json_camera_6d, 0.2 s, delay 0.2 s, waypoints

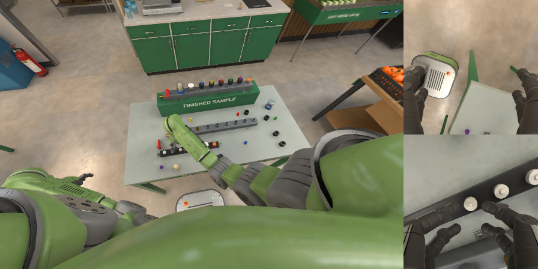R -130 71 839, 0 48 88, -98 -19 10, 31, tips 18 -23 146, 18 23 147, -18 23 147, -18 -23 147. L -521 264 622, 0 47 88, -50 -77 41, 126, tips 18 74 147, 18 -74 147, -18 -74 147, -18 74 147. Base. Head -10 62. Camera 1642, 0 -47 -88
{"right": {"position": [-0.130, 0.071, 0.839], "rotation": [-0.215, 0.859, -0.464, -0.977, -0.188, 0.104], "gripper": 0.031, "thumb": [0.018, -0.023, 0.146], "index": [0.018, 0.023, 0.147], "middle": [-0.018, 0.023, 0.147], "ring": [-0.018, -0.023, 0.147]}, "left": {"position": [-0.521, 0.264, 0.622], "rotation": [-0.868, 0.439, -0.233, -0.497, -0.767, 0.406], "gripper": 0.126, "thumb": [0.018, 0.074, 0.147], "index": [0.018, -0.074, 0.147], "middle": [-0.018, -0.074, 0.147], "ring": [-0.018, 0.074, 0.147]}, "base": [0.000, 0.000, 0.000], "head": [-0.179, 1.079]}

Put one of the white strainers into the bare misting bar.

{"right": {"position": [-0.131, 0.077, 0.851], "rotation": [-0.211, 0.864, -0.458, -0.977, -0.188, 0.096], "gripper": 0.022, "thumb": [0.018, -0.019, 0.147], "index": [0.018, 0.018, 0.147], "middle": [-0.018, 0.018, 0.147], "ring": [-0.018, -0.017, 0.147]}, "left": {"position": [-0.520, 0.264, 0.621], "rotation": [-0.871, 0.432, -0.234, -0.491, -0.772, 0.404], "gripper": 0.126, "thumb": [0.018, 0.074, 0.147], "index": [0.018, -0.074, 0.147], "middle": [-0.018, -0.074, 0.147], "ring": [-0.018, 0.074, 0.147]}, "base": [-0.001, 0.000, 0.000], "head": [-0.181, 1.078]}
